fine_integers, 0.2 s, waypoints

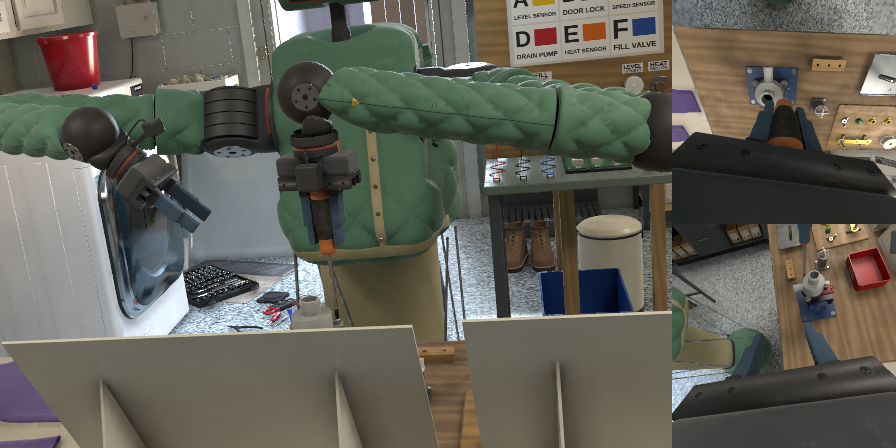R 551 -192 243, 0 71 -70, 100 0 0, 55. L 624 24 220, 0 0 -100, 24 97 0, 29. Camera 1869 259 584, -95 -17 -27, -14 98 -12
55145,-19237,24324,-17546,-17564,-7345,5540,62416,2390,22028,3733,31149,63,2887

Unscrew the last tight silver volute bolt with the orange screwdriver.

55170,-19239,24357,-17557,-17573,-7358,5540,62410,2332,21982,11416,29227,54,0
